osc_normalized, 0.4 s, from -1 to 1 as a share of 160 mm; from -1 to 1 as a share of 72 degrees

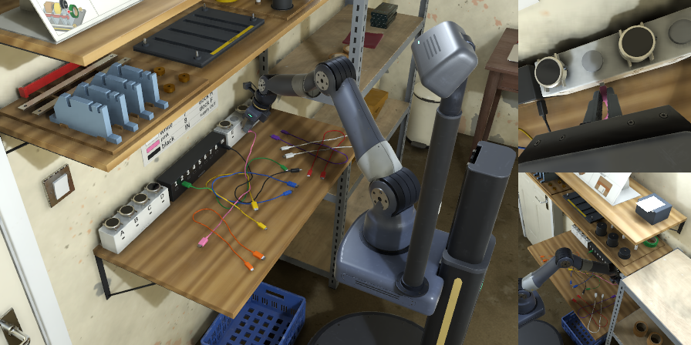R 675 -242 972, 44 -1 -90, -2 -100 0, 12. Base. Camera -216 1255 2085, 39 -69 -60, -88 -48 -1

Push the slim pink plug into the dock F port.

[0.072, 0.002, 0.003, 0.000, 0.000, 0.000, 1.00, -0.002, 0.001, 0.000]
